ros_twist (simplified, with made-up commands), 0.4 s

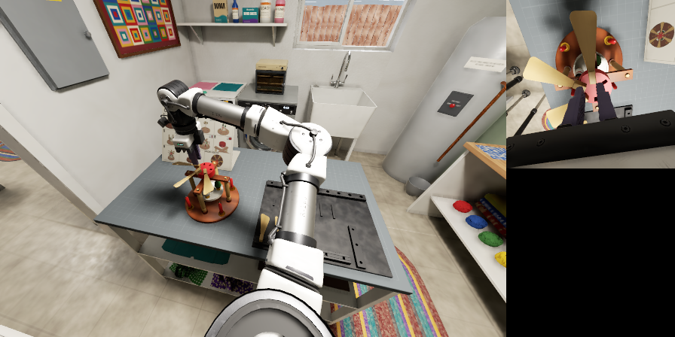R 674 318 1067, 7 0 -100, 99 9 7, 19. Base. Camera 252 18 1441, 73 16 -66, 21 -98 0

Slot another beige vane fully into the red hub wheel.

twist: {linear: {x: -0.053, y: -0.206, z: -0.019}, angular: {x: 0.03, y: 0.05, z: 0.77}}
gripper: {position: 0.022}
cmd_vel: {linear: {x: 0.000, y: 0.000}, angular: {z: 0.000}}
